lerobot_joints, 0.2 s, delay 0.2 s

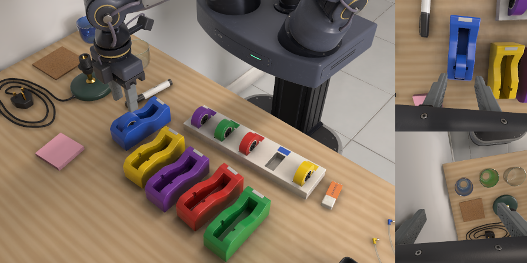R joints -8 8 -14 80 -18 91 -6, 419 -344 308, 0 0 -100, 0 100 0, 110. L joints -16 54 6 59 -25 75 29, 593 60 117, 0 0 -100, -3 100 0, 42. Torso joints 441. Camera 929 686 743, -44 -52 -73, -74 67 -3
{"right_j1.pos": -7.9, "right_j2.pos": 7.9, "right_j3.pos": -13.6, "right_j4.pos": 79.6, "right_j5.pos": -18.1, "right_j6.pos": 90.6, "right_j7.pos": -6.1, "right_grip.pos": 100, "left_j1.pos": -15.6, "left_j2.pos": 54.4, "left_j3.pos": 6.1, "left_j4.pos": 59.3, "left_j5.pos": -24.9, "left_j6.pos": 75.1, "left_j7.pos": 29.5, "left_grip.pos": 38, "t1.pos": 441.0}

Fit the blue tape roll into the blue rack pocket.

{"right_j1.pos": -7.9, "right_j2.pos": 7.9, "right_j3.pos": -13.6, "right_j4.pos": 79.6, "right_j5.pos": -18.1, "right_j6.pos": 90.6, "right_j7.pos": -6.1, "right_grip.pos": 100, "left_j1.pos": -15.5, "left_j2.pos": 54.6, "left_j3.pos": 6.0, "left_j4.pos": 59.5, "left_j5.pos": -25.0, "left_j6.pos": 74.3, "left_j7.pos": 29.5, "left_grip.pos": 38, "t1.pos": 441.0}
